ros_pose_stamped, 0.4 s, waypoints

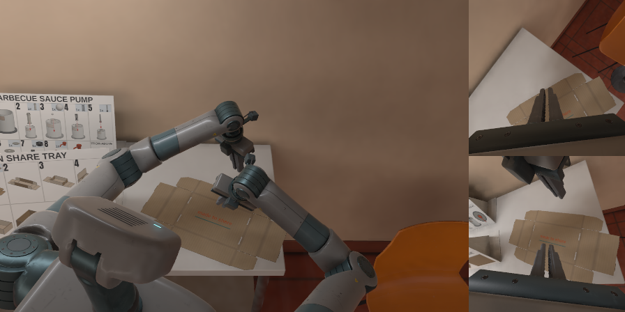R 566 29 165, 28 38 -88, 10 -92 -37, 8. L 739 42 141, 18 -10 -98, -38 -93 3, 8. Camera -116 -219 1165, 64 21 -74, 36 -93 5
right_pose: {position: {x: 0.5660, y: 0.0291, z: 0.1651}, orientation: {x: -0.969, y: -0.023, z: -0.150, w: 0.193}}
right_gripper: {position: 0.0080}
left_pose: {position: {x: 0.7394, y: 0.0422, z: 0.1408}, orientation: {x: 0.976, y: -0.190, z: 0.097, w: 0.034}}
left_gripper: {position: 0.0080}

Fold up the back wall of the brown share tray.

right_pose: {position: {x: 0.5701, y: 0.0658, z: 0.0853}, orientation: {x: -0.977, y: 0.000, z: -0.100, w: 0.189}}
right_gripper: {position: 0.0000}
left_pose: {position: {x: 0.7590, y: 0.0131, z: 0.0815}, orientation: {x: 0.992, y: -0.125, z: 0.030, w: -0.018}}
left_gripper: {position: 0.0000}
